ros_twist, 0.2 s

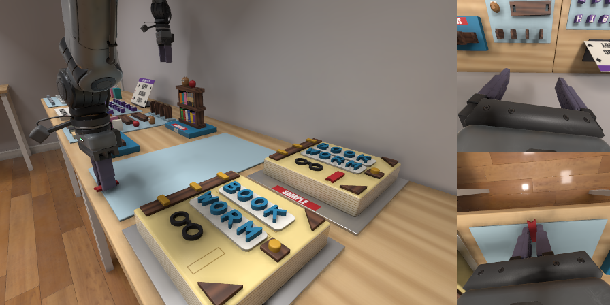R 75 -271 24, 0 0 -100, -29 96 0, 15. L 430 405 267, 0 0 -100, 0 100 0, 94. Base. Camera 89 -811 287, 45 80 -39, 87 -50 -1

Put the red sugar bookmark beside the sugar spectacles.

right_twist: {linear: {x: 0.012, y: -0.035, z: 0.087}, angular: {x: 0.00, y: 0.00, z: 0.00}}
right_gripper: {position: 0.011}
left_twist: {linear: {x: 0.000, y: 0.000, z: 0.000}, angular: {x: 0.00, y: 0.00, z: 0.00}}
left_gripper: {position: 0.094}
cmd_vel: {linear: {x: 0.000, y: 0.000}, angular: {z: 0.00}}
